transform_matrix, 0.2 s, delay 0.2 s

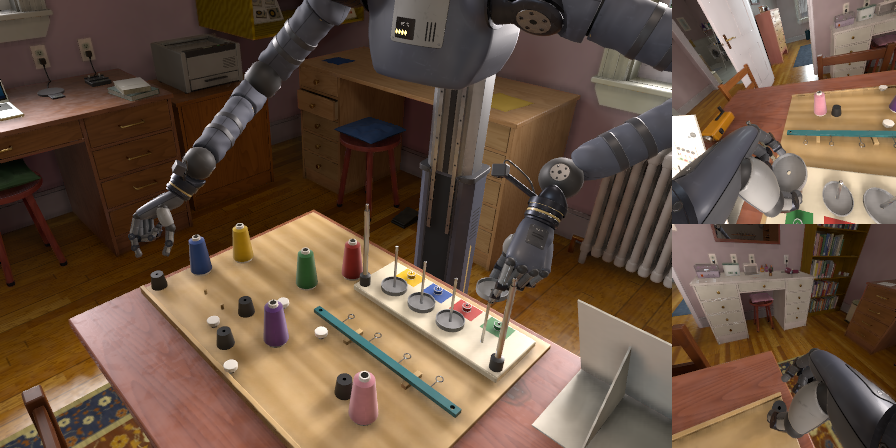R 604 -343 106, 40 39 -83, 69 -72 0, 28, tips 15 17 124, 15 76 126, 7 44 74, -10 40 66, -21 39 59. L 308 319 167, 14 -32 -94, -92 -39 0, 36, tips 15 -11 124, 15 -79 125, 6 -45 63, -10 -42 56, -22 -42 51. Base. Camera 1048 582 746, -65 -56 -52, -65 76 -1
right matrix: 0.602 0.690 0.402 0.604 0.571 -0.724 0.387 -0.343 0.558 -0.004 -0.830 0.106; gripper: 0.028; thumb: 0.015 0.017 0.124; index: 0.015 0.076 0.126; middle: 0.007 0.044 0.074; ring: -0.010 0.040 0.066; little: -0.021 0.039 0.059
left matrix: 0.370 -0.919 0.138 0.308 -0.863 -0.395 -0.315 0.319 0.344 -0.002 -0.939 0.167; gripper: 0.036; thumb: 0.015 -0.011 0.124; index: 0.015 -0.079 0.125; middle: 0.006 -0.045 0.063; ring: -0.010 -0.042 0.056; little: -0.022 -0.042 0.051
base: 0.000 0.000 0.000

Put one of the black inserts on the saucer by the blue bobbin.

right matrix: 0.602 0.687 0.407 0.605 0.571 -0.727 0.383 -0.342 0.559 0.002 -0.829 0.073; little: -0.021 0.038 0.060
left matrix: 0.370 -0.919 0.138 0.308 -0.863 -0.394 -0.315 0.319 0.344 -0.003 -0.939 0.168; gripper: 0.020; thumb: 0.015 -0.027 0.122; index: 0.016 -0.065 0.123; ring: -0.010 -0.043 0.056; little: -0.021 -0.042 0.051
